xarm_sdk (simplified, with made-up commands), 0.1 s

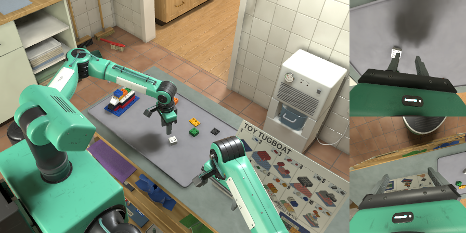R 406 -277 255, 0 0 -100, 0 100 0, 110. L 583 156 71, -1 0 -100, 32 95 0, 44. Base. Camera -74 -566 1158, 49 50 -72, 72 -69 1
right.set_servo_cartesian([405.6, -277.0, 255.1, -179.9, -0.1, 180.0])
right.set_gripper_position(850)
left.set_servo_cartesian([583.3, 156.5, 70.5, 180.0, -0.3, 161.6])
left.set_gripper_position(336)
base.move(0.0, 0.0, 0.0)

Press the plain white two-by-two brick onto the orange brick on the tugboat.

right.set_servo_cartesian([405.4, -277.6, 254.5, -180.0, -0.1, 180.0])
left.set_servo_cartesian([585.4, 126.2, 61.2, 180.0, -0.2, 158.6])
base.move(-0.2, 0.0, 0.0)
